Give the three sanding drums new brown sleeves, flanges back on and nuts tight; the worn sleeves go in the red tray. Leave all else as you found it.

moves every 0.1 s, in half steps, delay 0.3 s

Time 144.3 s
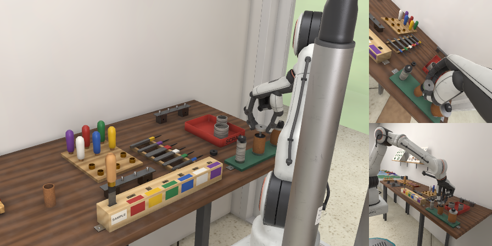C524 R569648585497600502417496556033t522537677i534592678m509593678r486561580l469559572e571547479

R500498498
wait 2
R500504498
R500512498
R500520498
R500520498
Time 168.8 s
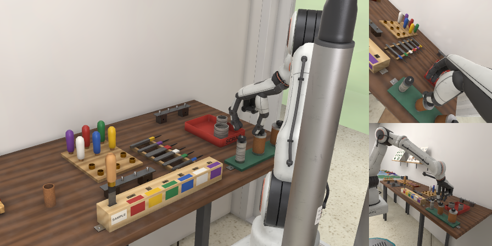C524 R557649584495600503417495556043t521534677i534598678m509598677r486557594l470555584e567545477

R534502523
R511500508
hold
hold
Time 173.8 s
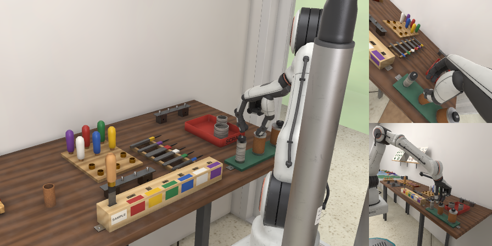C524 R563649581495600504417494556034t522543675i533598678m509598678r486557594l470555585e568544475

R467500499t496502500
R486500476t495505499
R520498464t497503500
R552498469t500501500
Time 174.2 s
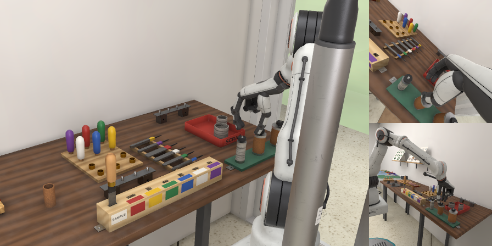C524 R558649587495600502417495556045t524532677i533598678m509599678r486557594l470555585e568547479

R562500496
R556502523
R534502523
hold
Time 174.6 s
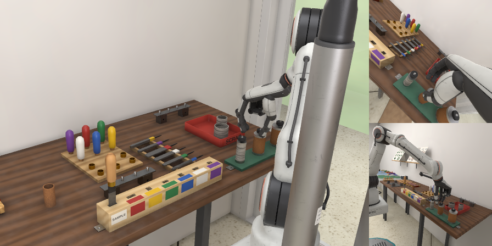C524 R564649581495600504417494556042t520535677i533598678m509598678r486557594l470555585e568545475

R500498498
hold
Rt500503500i500496500m500497500
Rt500505500i500493500m500495500
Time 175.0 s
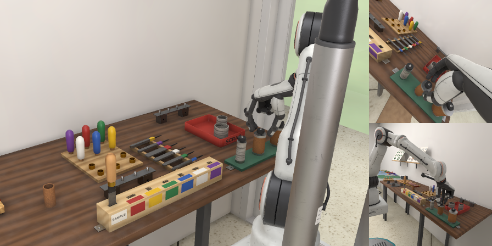C524 R570650584495600503417494556042t521535677i533598678m509598678r486557594l470555585e572547480

Rt500505500i500493500
Rt500505500i500493499m500495500
Rt500504500i500493499m500495500
Rt500504500i500499500m500495500
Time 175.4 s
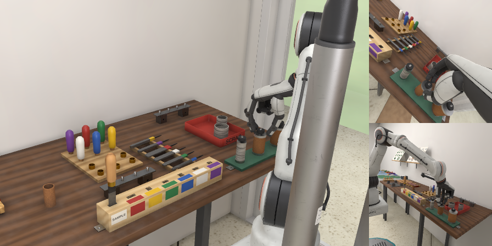C524 R570650584495600503417494556033t521539677i533593679m509595678r486557594l470555585e571547479

Rt500504500m500495500
Rt500505500m500495500
Rt500505500m499500500
Rt500501499i500498499m499498499
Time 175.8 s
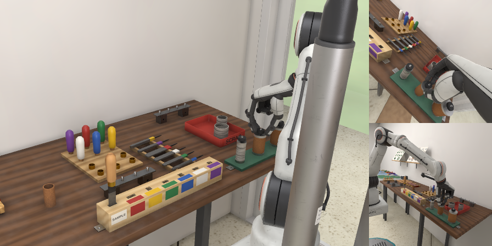C524 R570650584495600503417494556023t521544677i534589678m509589678r486557594l470555585e571547479

Rt502516495i499490497m499491496r500500498l500500498
Rt503531488i498482494m499483492r500500496l501500496
R500498498500502500500r500500496
R500498498500512500500t504531487i497483494m500484493r500500496l501501496
R500496498500526500500t505535485i496482493m500482492r500500496l501501496
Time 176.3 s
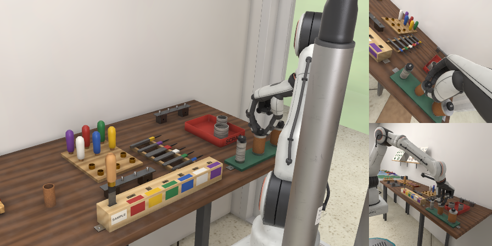C524 R570650584495600503417494556018t521548676i534588678m508587678r486557592l470555583e571547479

R500496498502540500500t506539483i495480493m499480491r500501496
R500496498502546500500t507541482i495479492m499479490r500501496l500501497
R500496498502542500500r500501496l500501497
R500496500502532498500r500501496l500501497
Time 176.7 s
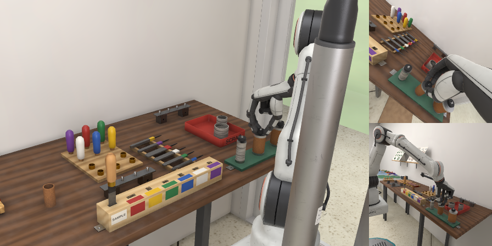C524 R570650584495600503425494566015t520549676i535586677m509586677r486557587l470556578e570546477

R500496500502518498500
Rt510541481r499501497l500501498
hold
Rm498478489r499502498l500501499
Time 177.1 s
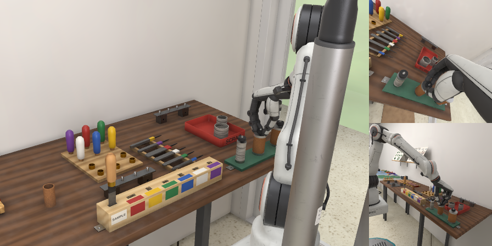C524 R570650584497600505446494584016t518549676i534586678m510587678r486558582l470558574e567542469

hold
hold
R502496500500510500500t512541481r500501500
R502496500500520500500
R502496500500528500500
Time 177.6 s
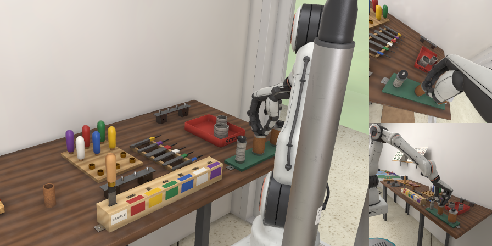C524 R570650584497600505447494584016t518549675i534586678m510587678r485560579l469559572e566542468

R502496500500534500500
R502496500502532500500
R502496500502524498500
R502496502500514498500t512541481
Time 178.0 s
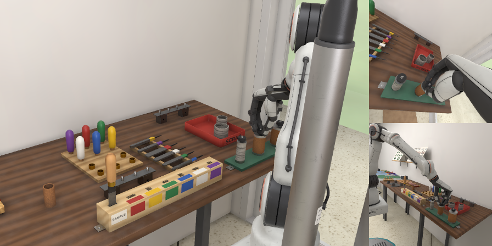C524 R570650584497600505461494592016t518549675i534586678m510587678r486561580l469559572e565541465

hold
Rt514542481
hold
hold
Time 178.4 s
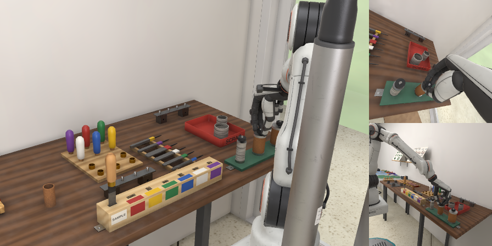C524 R570650584498600505474494596016t518549675i534586678m510587678r486561580l469559572e563540462

R502496500t507522492i498489496m499488495
Rt499500500i500499500m500499500
Rt500499500i500501500m500501500
R502494498t500499500i500502500m500502500
R502486498t500499499i500502499m500502499
R497478496t500498500i500502500m500502500
R488468488t501492500i499507500m500506500r500499502l501498503
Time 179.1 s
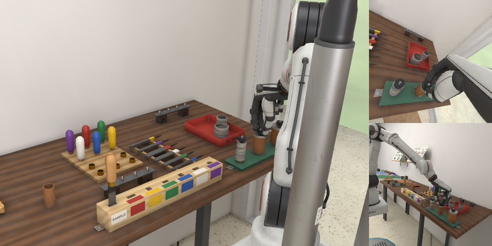C524 R570650584498600506475494597020t518546676i535587678m510588678r486561580l469559572e563540462

R471462474500502500500t502493501i499505501m499505501r500497509l501496505
R450470455500506500500t503495501m499503500r500499507l501498507
R436486442500508500500m499501500r500499503l501499504
R433502440500508500500r500500503l501500502
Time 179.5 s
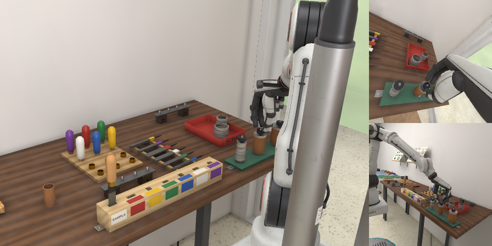C524 R569645584498600506475494597027t518543676i534592678m510591678r486560580l469559573e562539459

R443514449500506500500l500500502
R462526464498504500500r500500503l500500502
R479534481r500500503l500500502
R493532493r500500503l501500503
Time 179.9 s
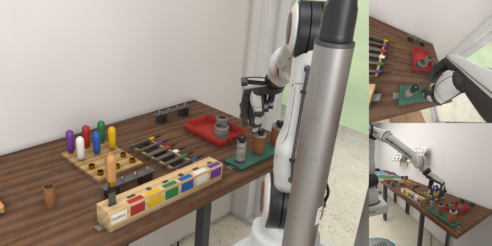C524 R557642573499600507481493598035t521538677i534595678m509595678r486558588l470556580e558537444

R500522498
R502508500r500499502l501500502
R500502500
hold
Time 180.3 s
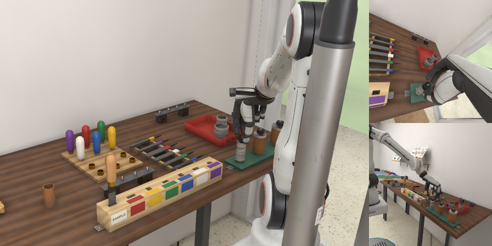C524 R551649568499600506482494598035t521538677i534594678m509595678r486558592l469556583e558537442

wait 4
R502500500
hold
R500500500
hold
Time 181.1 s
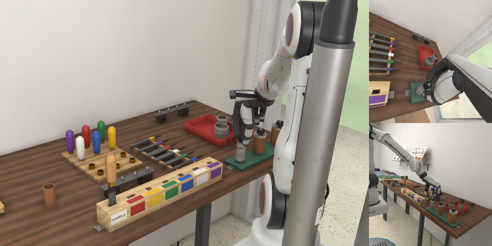C524 R551650568499600506482494598035t521538677i534594678m509595678r486557594l470556585e558537443

hold
Rt500503500i500496500m500497500
Rt500506500i500494500m500495500
Ri500494500m500495500
Rt500505500i500494500m500495500
Rt500505500i500499500m500495500
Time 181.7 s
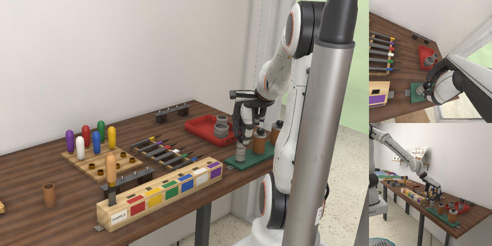C524 R552650568499600506482494598033t521539677i534594678m509594678r486557594l470556585e558537443

Rt500505500i500500499m500495500
Rt500501500i500496499m500499500
Rt501512496i499489497m500494497r500500498l500500498
Rt502522492i498485496m499489495r500500496l501500496
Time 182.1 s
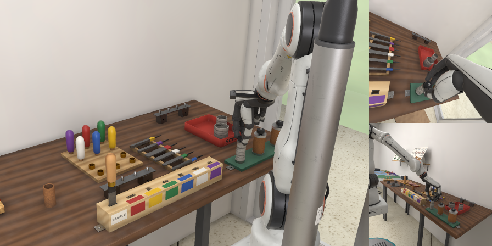C524 R552650568499600506482494598021t521546677i534589679m509588678r486557594l470556585e558537443

Rt503527490i497483495m499487494r500500496
Rt503528490m499486494r500500496l501501496
R502498500500488500500t504529489i496483494m500486493r500500496l501501496
R502498500500476500500t505531487i496482493m500484492r500500496
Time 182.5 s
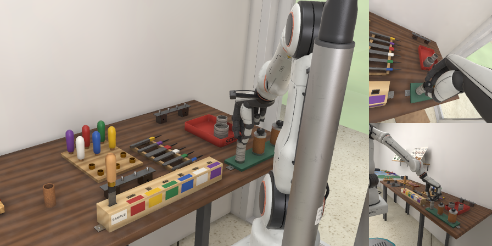C524 R551650568499600506482494598016t521549676i535587678m509586678r486557591l470556582e558537443

R502498500500466500500m499485493r500501496l500501497
R502498500500458500500r500501496l500501497
R500498500500452500500t501530488r499501496l500501497
R500498500500446500500
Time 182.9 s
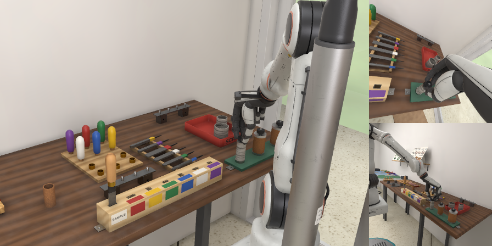C524 R552650568499600506470494595015t523550676i535586678m509585677r486557586l470557577e558537445

R500498500500444502500i496481493r499502498l500501498
R500498500498454502500
R498498498498470502500
R498498498500486500500t500530488r500502498l500501499
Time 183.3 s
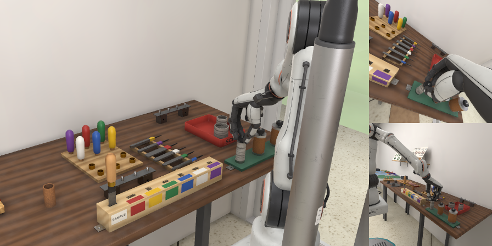C524 R552650568497600505437494577014t523550676i535586678m507584677r486558582l470558574e560538453

R498498498500496500500
hold
hold
hold
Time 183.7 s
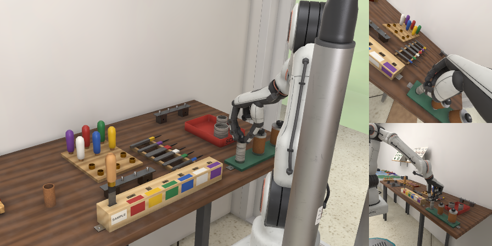C524 R552650568496600504423494564014t523550676i535586678m507584677r486560580l469559572e562539460

R492496503t500520493i497488496m501491496
R487496508t500505499i499497499m500498499
R484496511t500501500i500501500m500501500
R483496517t500502499i501503500m499503500
R486498529t500504499i501505501m500504501
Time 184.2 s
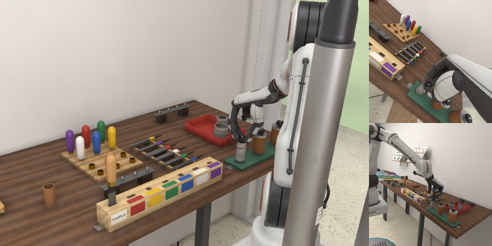C524 R552650568496600504423494564015t523548676i534585678m508583677r486561579l469560572e562539460

R490500540t500508498i500504501m500504501
R477502544t498508497i500507500m500507500r500499502l500499502
R460500539t500507497i499510500m501511501r500495505l501496504
R450498516i499508500r500497508l500498506
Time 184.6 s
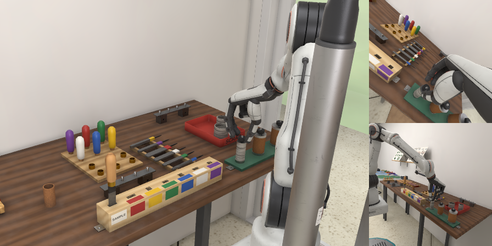C524 R550649572496600503423495564034t523532679i535588678m507586677r486561579l469560572e562540463

R454498493t505500499r500499505l501497505
R471498470t503498500m501501500r500500503l501499507
R491498455t500497501r500500503l501499506
R518498459t499497501r500500503l501501504
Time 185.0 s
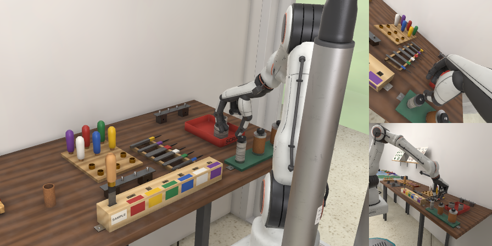C524 R542649579496600503423495563038t521539676i534598678m508597678r486557586l469557577e561542469

R538498470r500500503l501500502
R549500488t497496501r500500503
R548500506t495494501r500500503
R531500527t492494501
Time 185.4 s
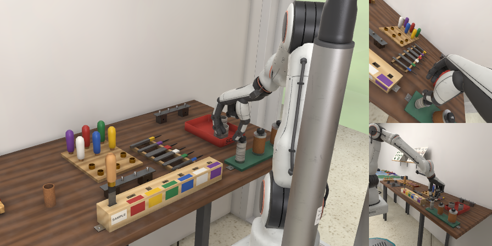C524 R541649571495600504423494564037t525540676i534598678m509598678r486557590l470556584e560539461

R511500543t491498500
R487500543t493503499
R467498534t496507499
R458498513t500508499
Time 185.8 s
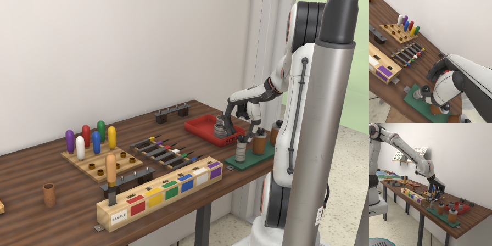C524 R549649573495600504424494564049t523528678i534598678m509598678r486557593l470555585e562540462

R458498493t504509499
R471498472t507507500
R487500460t509502501
R512500460t508497501
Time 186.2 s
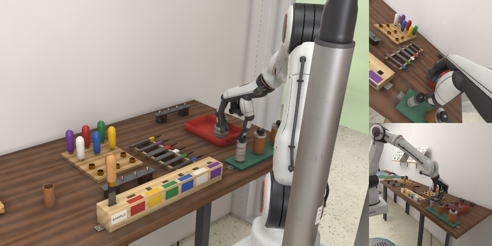C524 R543649578496600504423494564043t513534676i534598678m509598678r486557593l470555585e562541468

R533502466t506494501
R544502485t502490502
R545500505t497488502
R531500525t493490501
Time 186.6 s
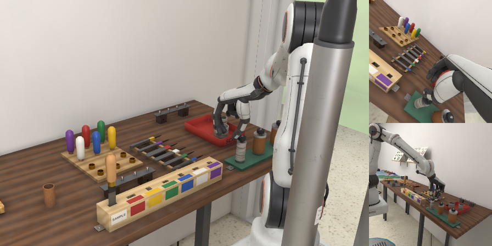C524 R542649571496600504423494564032t525545675i534598678m509598678r486557593l470555585e560539461

R513500540t490495500
R487500543t491501499
R469498535t493506499
R458498515t498510499
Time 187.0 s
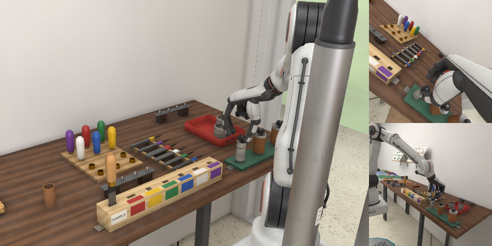C524 R549649573495600504424494564049t527528678i534598678m509598678r486557593l470555585e562540462

R458498493t503511499
R469498471t507510500
R485500458t509504500
R512500460t509498501
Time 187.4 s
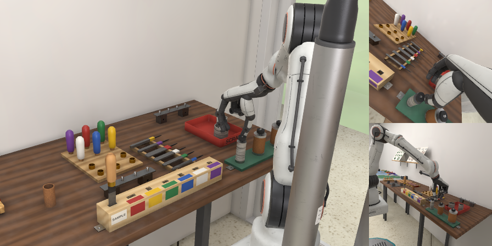C524 R543649579496600504423494564046t512531676i534598678m509598678r486557593l470555585e562541468

R533502468t506494502
R544502485t502490502
R545500503t497488502
R531500525t494489502
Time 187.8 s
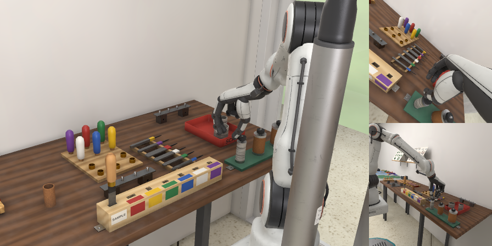C524 R542648571496600504423494564032t525545675i534598678m509598678r486557593l470555585e560539461

R513500542t491494501
R489500542t491501500
R469500533t493507499
R458498515t497511498
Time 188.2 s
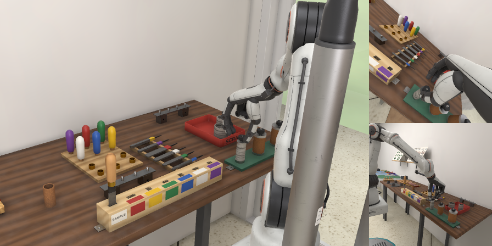C524 R549648573495600504424494564050t527527678i534598678m509598678r486557593l470555585e562540462

R456498493t503512498
R469498473t507510499
R487500458t509504500
R512500460t509498501
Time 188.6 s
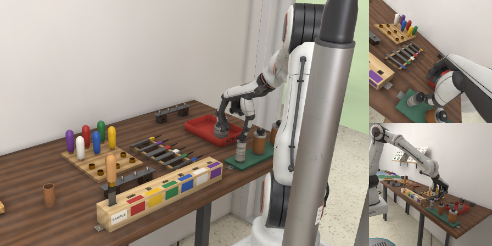C524 R543648578496600504423494564046t512531676i534598678m509598678r486557593l470555585e562541467

R531502469t506494502
R544502485t502490502
R547500502t497488502
R531502525t493489502
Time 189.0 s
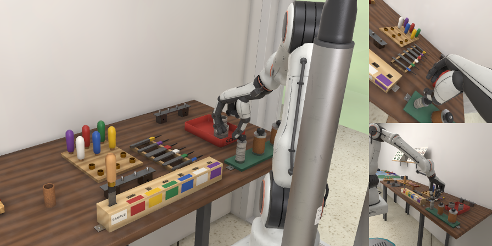C524 R542648571496600504423494564032t525545674i534599678m509598678r486557593l470555585e560539461

R513500542t491494501
R487500543t491501500
R469498535t493506499
R458498515t498510499
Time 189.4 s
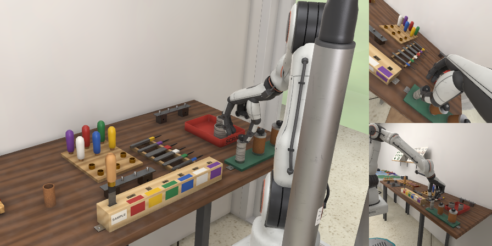C524 R549648573495600504424494564049t527527678i534598678m509598678r486557593l470555585e562540462

R456498493t503511499
R469498471t507510499
R487500458t508504500
R514500459t506498501
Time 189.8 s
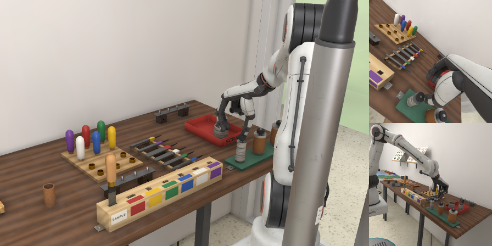C524 R543648579496600504423494564046t513531677i534599678m509598678r486557593l470555585e562541467

R534500470t504495501
R544500487t500493501
R543500505t497493501
R529500528t494494501
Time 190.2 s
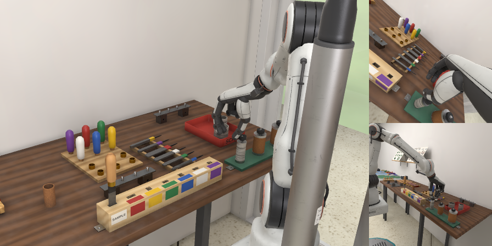C524 R542648571496600504423494564035t525542676i534598678m509598678r486557593l470555585e560539461

R509500541t493499500
R484500541t495503499
R467500534t498507499
R460500513t502508499
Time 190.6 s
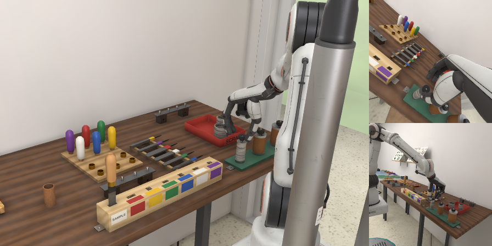C524 R549648573495600504423494564049t523528678i534598678m509598678r486557593l470555585e562540462

R460500490t504507500
R471500470t506503500
R489500459
R514500461t504496501
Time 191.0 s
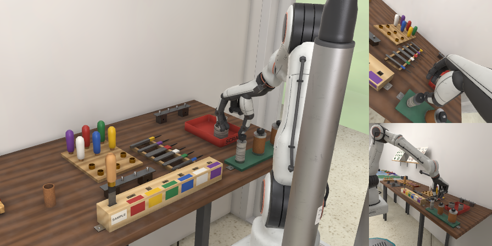C524 R543648578496600504423494564040t516537676i534599678m509598678r486557593l470555585e561541467

R534500470t501494501
R542500487t498493501
R545500501t496493501
R538502500495500495500t493496501
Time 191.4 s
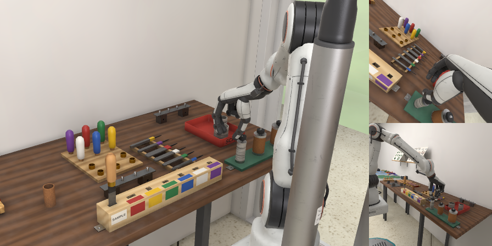C524 R542648571496600504423494564036t526541676i534599678m509598678r486557593l470555585e560539461

R527504492490500489500t494500500
R513502492t498502500
R506498497
Rt501502500
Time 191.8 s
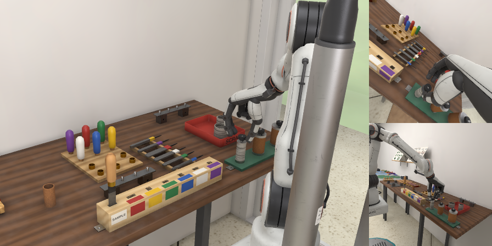C524 R550648569497600502423497564045t521532677i534598678m509598678r486557593l470555585e562539460

hold
hold
hold
hold
hold
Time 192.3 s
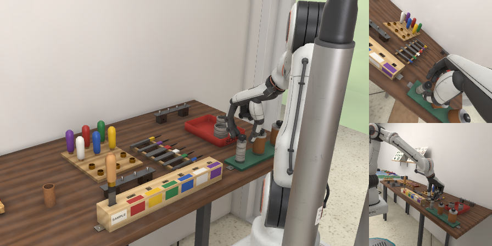C524 R552649568500600500423500564042t521535677i534599678m509598678r486557593l470555585e562539461

Rt500507500i500494500m500495500
R500500498
Rt500507500i500494500m500495500
Rt500506500i500494500m500495500
Rt500506500i500494500m500495500
Rt500506500i500493500m500495500
Rt500502500i500498500m500495500
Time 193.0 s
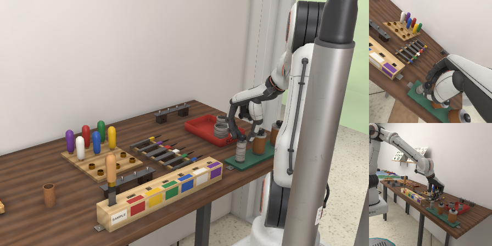C524 R552649568500600500423500564030t521541677i534592678m509593678r486557593l470555585e562539461

Rt500504498i500497499m500499499
Rt501509497i499495498m500498498r500500498l500501498
Rt501514496i499493498m500496498r500500496l501500496
R500494498t502515496i499493498m500494498r500500496l501501496
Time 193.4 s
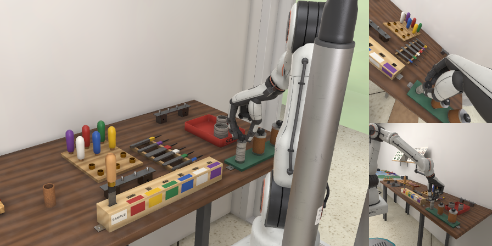C524 R552649568500600500423500564021t521545678i534587679m509587679r486557593l470555585e562539460

R500486498r500500496l501501496
R500476500i498492498r500500496l501501496
R500472500r500501496
R492472503r500501496l500501497
